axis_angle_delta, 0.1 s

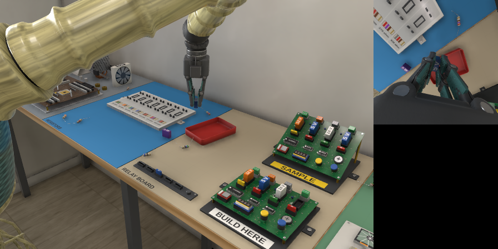R 755 -131 109, 1 0 -100, 62 -79 0, 12. Base. Camera -19 -840 556, 64 62 -46, 70 -72 0

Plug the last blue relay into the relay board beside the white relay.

position: -2.1 -6.5 0.3; rotation: -0.06 0.08 -1.00 5.3; gripper: 0.7
base: 0.0 0.0 0.0
